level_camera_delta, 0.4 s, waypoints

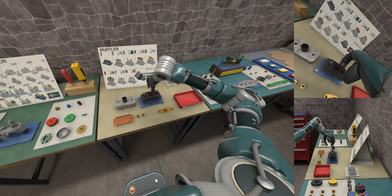R 24 404 430, -1 100 0, -27 0 96, 24, tips 15 27 124, 24 67 126, 6 67 125, -10 40 66, -21 39 60. Base. Head -16 49. Camera 547, 0 75 66, 100 0 0

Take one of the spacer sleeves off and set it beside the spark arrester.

R545524536500500500501t500500500i500500499m500500500r500500500l500500500 B500500500 E500500
